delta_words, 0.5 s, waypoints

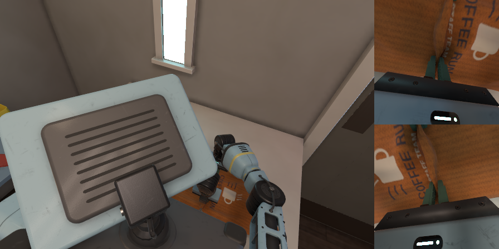R 178 868 532, -11 97 -22, -91 -2 41, 9. L 130 869 413, 7 99 15, 91 -1 -41, 8. Base. Camera 887, 4 70 71, 100 -5 0

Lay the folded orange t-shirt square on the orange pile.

R right 41 up 183 near 17 tipright 1 close 1 L right 37 up 183 near 18 tipaway 0 close 1 B500500500
